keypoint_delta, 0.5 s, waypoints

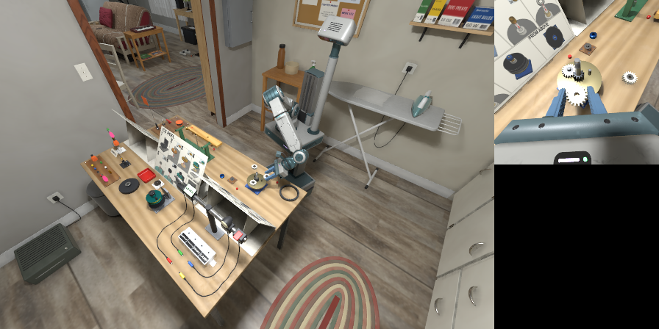R 107 890 769, -73 68 1, 1 0 100, 38. Base. Camera 1811, -1 72 69, 100 1 0

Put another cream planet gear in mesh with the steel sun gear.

R470505501501499510501499490 B500500500
